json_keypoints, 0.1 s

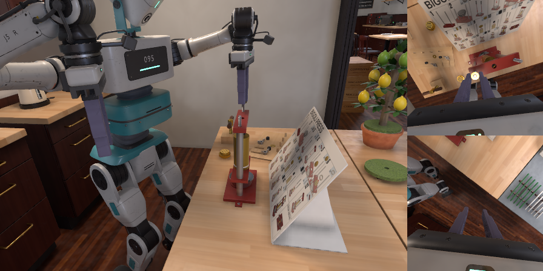R 400 -395 349, 0 0 -100, 77 -64 0, 42. L 461 120 317, 0 0 -100, 21 -98 0, 24. Base. Camera 850 -665 571, -54 74 -41, 82 56 -6
{"right": {"points": [399.4, -395.2, 469.1, 376.2, -375.2, 349.0, 423.8, -414.9, 349.2]}, "left": {"points": [461.1, 119.9, 436.7, 466.0, 98.3, 316.7, 456.9, 141.5, 316.7]}, "base": [0.0, 0.0, 0.000]}

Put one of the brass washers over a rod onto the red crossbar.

{"right": {"points": [399.3, -395.2, 468.9, 376.1, -375.2, 348.8, 423.7, -414.9, 349.0]}, "left": {"points": [461.1, 119.8, 427.7, 465.7, 99.9, 307.7, 457.3, 139.8, 307.7]}, "base": [0.2, 0.0, 0.000]}
